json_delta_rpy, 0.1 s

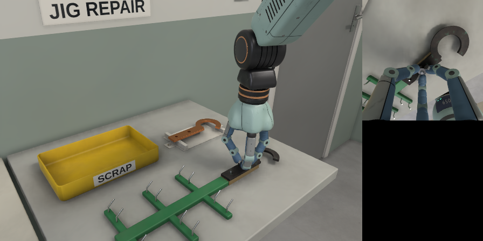R 415 -94 853, 0 0 -100, -92 -40 0, 14, tips 0 -16 145, 11 9 145, -13 7 145. Base. Camera 25 314 1225, 76 -47 -45, -52 -85 0

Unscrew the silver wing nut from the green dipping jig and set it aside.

{"arm": {"position": {"x": 0.1, "y": -0.1, "z": 0.3}, "rotation": {"roll": -0.5, "pitch": 0.2, "yaw": 11.9}, "grip": 0.00}}
